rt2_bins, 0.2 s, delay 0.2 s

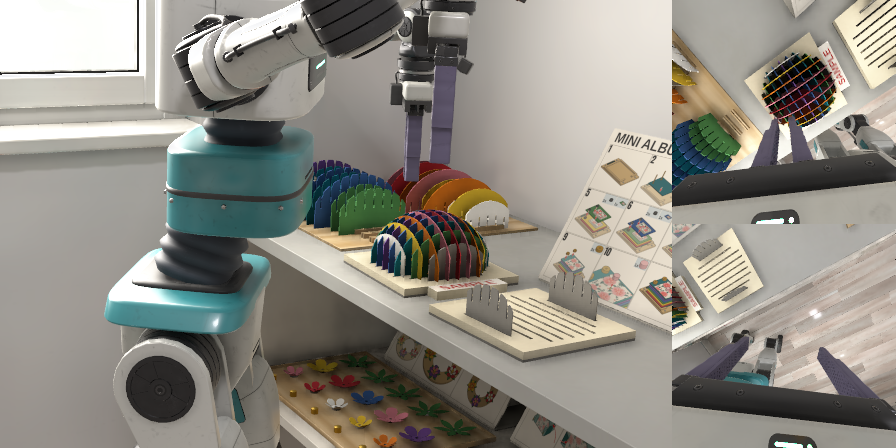R 329 -200 325, 0 0 -100, 0 -100 0, 128. L 278 355 172, 1 0 -100, 12 -99 0, 18. Base. Camera 334 -1607 573, -9 96 -25, 99 11 4

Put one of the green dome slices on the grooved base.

0 128 128 128 128 128 128 0 114 162 123 129 128 156 219 128 128 128
